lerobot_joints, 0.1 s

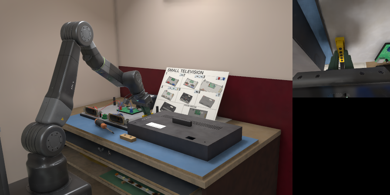R joints -14 37 85 -10 34 -159, 659 56 56, 42 0 -91, 0 100 0, 13. Torso joints 312. Base. Camera -351 -972 482, 68 70 -23, 71 -71 -4
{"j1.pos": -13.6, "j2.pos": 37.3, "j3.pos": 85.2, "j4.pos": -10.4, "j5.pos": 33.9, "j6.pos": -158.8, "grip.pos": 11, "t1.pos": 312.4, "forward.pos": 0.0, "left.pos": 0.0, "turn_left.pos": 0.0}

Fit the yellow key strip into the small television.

{"j1.pos": -13.5, "j2.pos": 37.4, "j3.pos": 85.2, "j4.pos": -10.4, "j5.pos": 33.9, "j6.pos": -158.9, "grip.pos": 25, "t1.pos": 312.5, "forward.pos": 0.1, "left.pos": -0.1, "turn_left.pos": 0.0}
